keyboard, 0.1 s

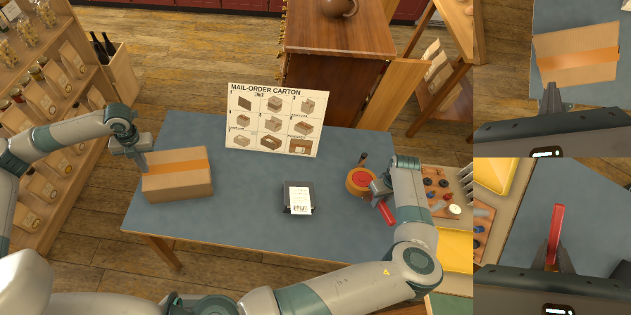R 522 952 436, 11 99 0, -98 11 -19, 22. L -347 826 521, 0 100 -3, 99 0 13, 0. Base. Camera 1029, -1 82 57, 100 2 0

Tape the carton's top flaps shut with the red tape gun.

R> d5 f13 s1 i1 e2 j1 x22
